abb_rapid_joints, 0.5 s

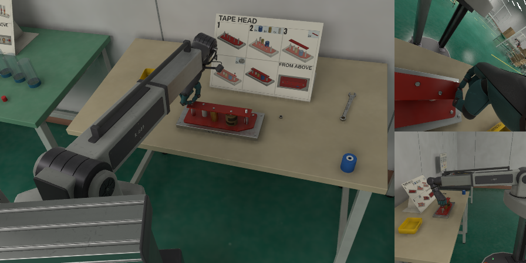R joints 26 83 224 15 -113 -156, 606 -239 84, 7 -2 -100, -66 75 -6, 0, tips 18 36 105, 19 57 103, 7 32 70, -7 29 64, -17 31 57. Torso joints 693. Base. Camera -508 -346 1058, 70 6 -71, -1 -100 -10
MoveAbsJ [26.2,83.3,223.8,15.3,-113.4,-155.8], vmax, fine, tool0;
g_MoveTo 0.0;
Set_thumb [18.1,36.2,104.8];
Set_index [19.4,57.1,103.0];
Set_middle [6.6,32.2,70.1];
Set_ring [-7.5,28.6,64.3];
Set_little [-16.7,30.9,57.1];
Set_torso [692.5];
Set_base [0.0,0.0,0.0];

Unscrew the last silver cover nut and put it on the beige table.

MoveAbsJ [26.8,83.3,224.0,17.1,-113.0,-152.7], vmax, fine, tool0;
Set_thumb [17.8,34.1,104.8];
Set_index [19.3,58.1,103.0];
Set_middle [6.5,32.1,70.7];
Set_ring [-8.4,28.6,64.4];
Set_little [-16.7,30.9,58.0];
